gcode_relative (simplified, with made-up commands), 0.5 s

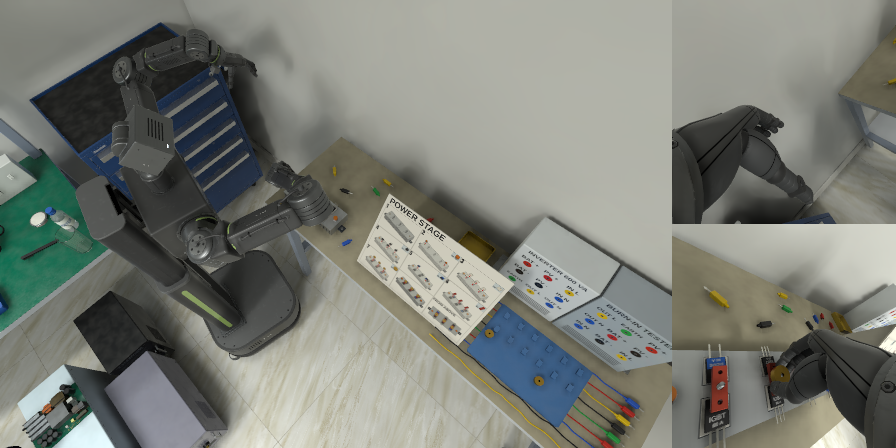R 445 -94 69, -1 2 -100, 87 -49 -2, 18, tips 11 25 104, 18 55 105, 3 55 105, -11 48 102, -23 50 92. L 448 331 312, 0 0 -100, -100 0 0, 81, tips 13 10 103, 18 -89 104, 3 -90 105, -11 -90 102, -24 -88 86. Base. Camera 174 -779 1211, 21 42 -88, 83 -56 -7

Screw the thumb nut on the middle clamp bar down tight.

T1 G91 G1 X-0.2 Y-1.9 Z0.8 A-1.0 B-0.3 C-54.1 S2.8
T1 M100 (thumb) 1.5 -1.1 0.8
T1 M100 (index) -0.2 1.6 1.7
T1 M100 (middle) -0.1 1.2 0.6
T2 G91 G1 X-0.1 Y0.9 Z-0.2
